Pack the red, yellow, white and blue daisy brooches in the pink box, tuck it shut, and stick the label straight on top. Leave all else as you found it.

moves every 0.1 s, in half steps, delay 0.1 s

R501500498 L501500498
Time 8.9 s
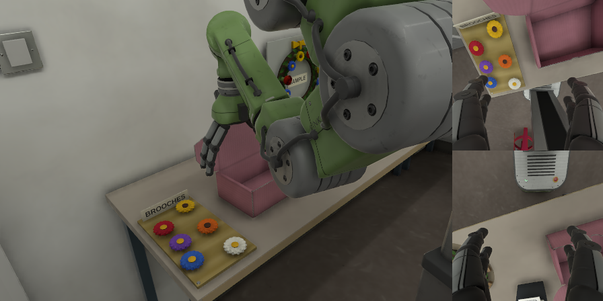C527 R570600444500600500408500461126t518426647i518574647m482574647r482426647e616554384 L503585409500600500592500539126t518574647i518426647m482426647r482574647e527549340

B498497505
B493490519
B487481537
B482473553
B478467563
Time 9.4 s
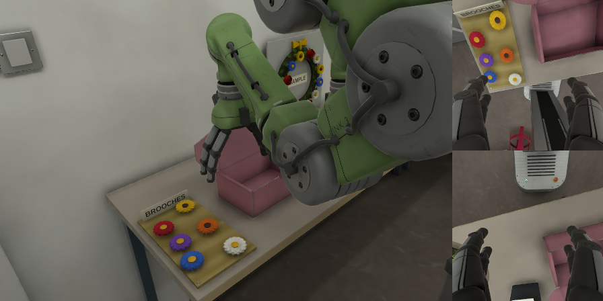C527 R569600441501600500412500453126t518426647i518574647m482574647r482426647e621554386 L505585400501600500588500547126t518574647i518426647m482426647r482574647e536549334

L507496499 B477464566
B478466563
B482472553
B487481538
B494491520
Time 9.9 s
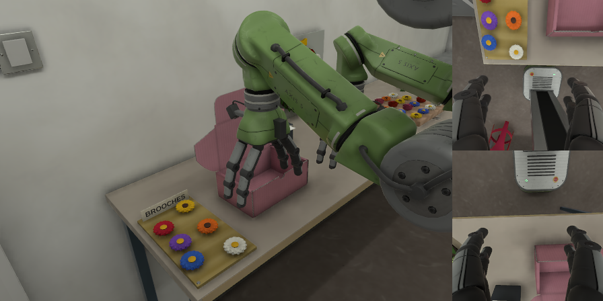C527 R570600435500600500423500436126t518426647i518574647m482574647r482426647e630554392 L516585382500600500576500564126t518574647i518426647m482426647r482574647e558549323

hold
hold
hold
hold
hold
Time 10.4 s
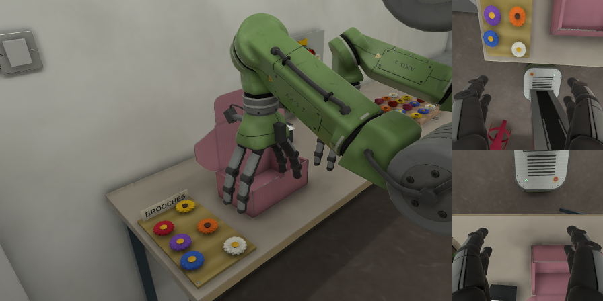C527 R568600434500600500424500435126t518426647i518574647m482574647r482426647e630554392 L515585381500600500576500565126t518574647i518426647m482426647r482574647e559549323

R499488517500490500500t500501500i500499500m500499500r500501500 L499508503500476500500t500499500i500501500m500501500r500499500
R488478536500478500500t500507500i500494500m500494500r500506500e469496522 L489522505500448500500t500493500i500507500m500507500r500493500e495510508
R476466556500464500500t500512500i500488500m500488500r500512500 L478530507500426500500t500488500i500512500m500512500r500488500
R474458564500454500500t500511500i500489500m500489500r500511500 L477532508500412500500t500489500i500511500m500511500r500488500
R476454567501446502500t500509499i500489499m500489499r500511499e452482544 L478528509501404502500t500491500i500511500m500511500r500489500e492522510
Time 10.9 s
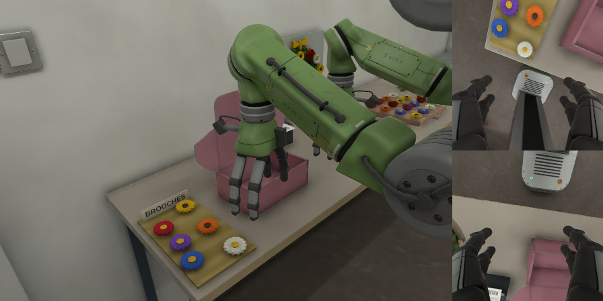C527 R566595443500600500438500422114t518435647i518565647m482565647r482435647e625552396 L512590382501600500544500590114t518565647i518435647m482435647r482565647e558551324

R480456562501444502500t500506500i500489500m500489500r500511500 L483526506499402503500t500494500i500511500m500511500r500489500
R484458557501442502500t500505500i500489500m500489500r500511500e460484545 L484524505498402501500t500495500i500511500m500511500r500489500e494510506
R487462554500440500500t500505500i500488500m500488500r500512500e465482541 L484522505500402500500t500495500i500511500m500511500r500489500e494500506
R486470552500438500500t500507500i500489500m500489500r500511500 L484522505501400502500t500493500i500511500m500511500r500489500
R484472550503436501500t500508500i500489500m500489500r500511500e471478537 L484522505501400502500t500492500i500511500m500511500r500489500e496512505
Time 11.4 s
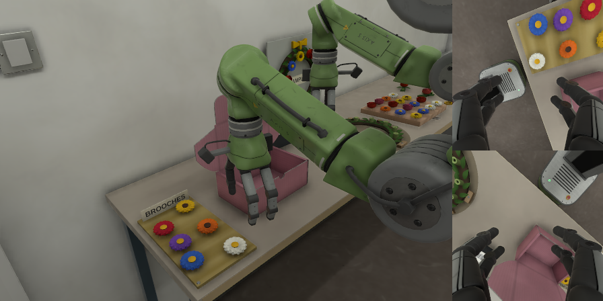C527 R560584460500600499491499400084t518446647i518547647m482547647r482453647e612545410 L507597384500600499450501587085t518554647i518452647m482452647r482547647e555556328

R482476547503436501500t500508500i500495500m500495500r500505500 L484522505501402502500t500492500i500511500m500511500r500490500
R481480548500438504500t500509500i500495500m500495500r500505500 L486522504500402500500t500492500i500505500m500505500r500495500
R477484550493448519500t500509500i500495500m500495500r500505500 L486524504500402500500t500491500i500504500m500504500r500496500
R475488554484458534500t500509500i500496500m500496500r500504500 L485524507500402500500t500491500
R471490559479464542500t500506499i500486498m500486498r500514498 L485524507500402500500t500498500i500509499m500509499r500491499
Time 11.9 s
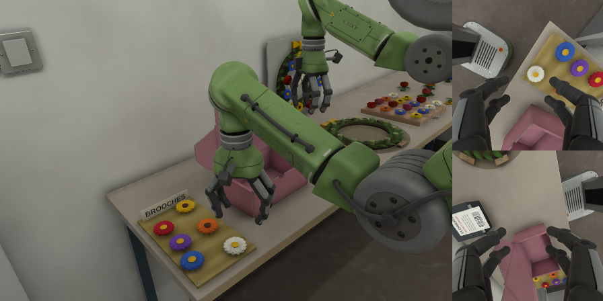C527 R554579474489599492541497409062t518460647i518538647m482538647r482462647e606540422 L502604386501600500401501516063t518540647i518462647m482462647r482538647e552562331

R468492561477466543500t500501500i500499500m500499500r500501500 L483526506501402502500t500489498i500522495m500522495r500478495
R464492559480470539500t500501500 L484528505501408502500t500496499i500504499m500504499r500496499
R468492554485476533500 L484528505500418500500t500499500i500493501m500493501r500507501
R476492541491484523500 L489522502500438500500
R486492526494490516500 L494516499500458500500i500492501m500492501r500508501
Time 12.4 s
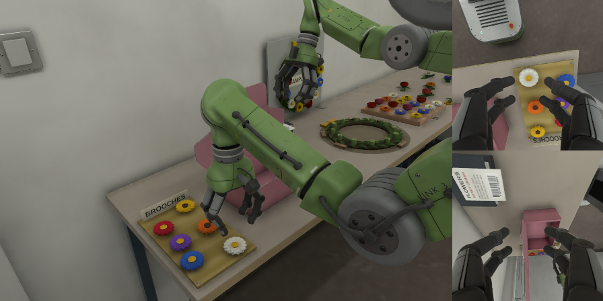C527 R545578488466589470563498422058t518463647i518536647m482536647r482463647e603537440 L498611388500600500418500443055t518536647i518466646m482466646r482534646e549570334

R493492512 L501508497500478500500
hold
hold
hold
R501500497
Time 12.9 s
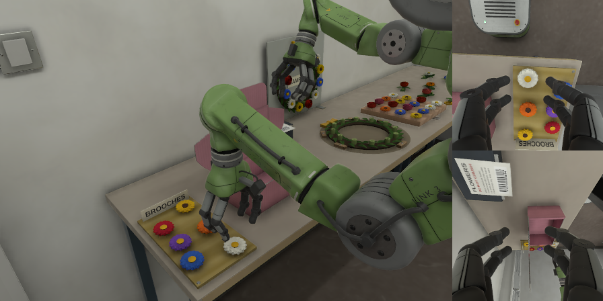C527 R544577490463588468564500424058t518463647i518537647m482537647r482463647e603536443 L498612387500600500424500435058t518537647i518463647m482463647r482537647e549571334

hold
Rt500506500i500494500m500494500r500506500 L500516500t500495500i500505500m500505500r500495500
Rt500511500i500489500m500489500r500511500 L500546500t500496499
Rt500512500i500488500m500488500r500512500 L499562498501500502500t500498500i500502500m500502500r500498500
Rt500512500i500488500m500488500r500512500 L499558498t500498500i500502500m500502500r500498500
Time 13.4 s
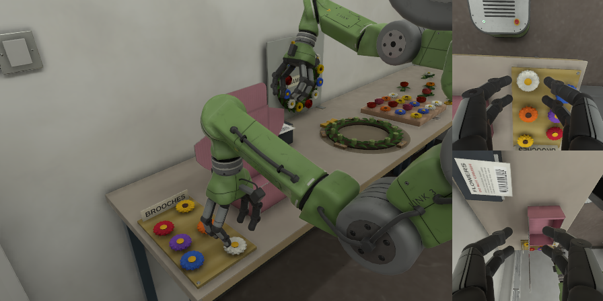C527 R543577490463588469564500424040t518472647i518528647m482528647r482472647e603536442 L498620388500600499424500435051t518533646i518467647m482467647r482533647e550574333

Rt500503499i500495499m500495499r500505499 L500542500t500495500i500507499m500507499r500493499
Rt500506498i500490497m500490497r500510497 L502524499t500495500i500505500m500505500r500495500
Rt500503500i500497500m500497500r500503500 L501510497t500495500i500505500m500505500r500495500
Rt500503500i500496499m500496499r500504499 Lt500495500i500504500m500504500r500496500
Rt500499501i500501501m500501501r500499501 L501500497t500495500i500504500m500504500r500496500
